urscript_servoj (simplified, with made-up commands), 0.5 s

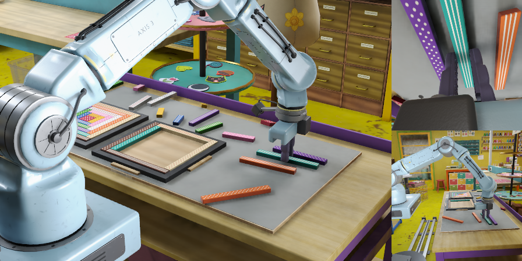R joints 3 61 -17 80 10 49 41, 654 -139 746, 0 0 -100, -99 -12 0, 16. Torso joints 476. Base. Camera -446 -706 1352, 73 55 -41, 60 -80 -1
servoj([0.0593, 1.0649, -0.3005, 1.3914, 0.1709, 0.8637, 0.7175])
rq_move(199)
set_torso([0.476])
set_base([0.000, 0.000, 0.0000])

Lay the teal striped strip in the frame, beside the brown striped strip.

servoj([0.0569, 1.0495, -0.3045, 1.3958, 0.1637, 0.8767, 0.7155])
rq_move(254)
